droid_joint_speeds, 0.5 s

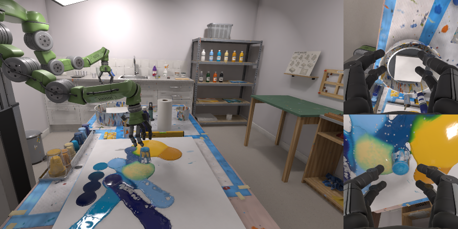R joints 5 38 8 53 141 104 82, 690 -279 154, 21 -12 -97, 50 86 0, 62, tips 19 -39 146, 18 39 147, -18 39 146, -18 -39 146. L joints 56 21 66 25 123 145 -99, 378 635 300, 0 0 -100, 97 25 0, 61, tips 18 39 147, 18 -38 147, -18 -38 147, -18 39 147. Torso joints 784. Base. Camera 685 -1115 559, 16 94 -31, 99 -16 3

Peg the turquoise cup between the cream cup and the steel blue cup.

[0.01, 0.17, -0.22, -0.26, 0.17, -0.40, 0.21, 0.61, 0.000, 0.010, 0.000, 0.000, -0.012, 0.000, 0.000, -0.012, 0.000, 0.000, 0.011, 0.000, 0.00, 0.00, 0.00, 0.00, 0.00, 0.00, 0.00, 0.51, 0.000, 0.000, 0.000, 0.000, 0.000, 0.000, 0.000, 0.000, 0.000, 0.000, 0.000, 0.000, 0.000, 0.000, 0.000, 0.000]
